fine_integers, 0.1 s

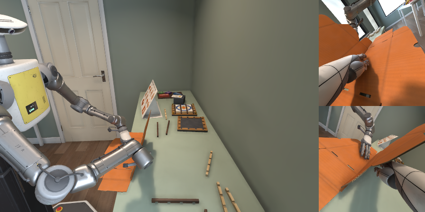R 613 -55 815, 0 13 -99, 6 99 13, 35, tips 30 104 101, 39 148 110, 5 163 114, -19 156 105. L 493 203 751, 9 -20 -98, -42 88 -22, 37, tips 31 -107 98, 29 -155 104, 4 -165 110, -19 -153 110. Base. Camera 651 -825 1524, 7 92 -39, 100 -9 -2
61280,-5506,81452,-979,-31316,-2091,3481,3040,10445,10118,3933,14835,10967,455,16258,11424,-1900,15625,10496,49329,20307,75054,-6837,29993,-3351,3697,3107,-10689,9823,2928,-15534,10435,424,-16478,11010,-1857,-15278,11000,0,0,0

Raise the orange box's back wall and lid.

65930,-6872,79767,-2067,-31244,-3461,3417,3065,10442,10120,3933,14835,11067,455,16559,11039,-1955,15677,10481,49132,20459,74849,-7246,30001,-2659,6472,2414,-7908,12281,2920,-15531,10440,431,-16491,10991,-1960,-15629,10531,17,2,0
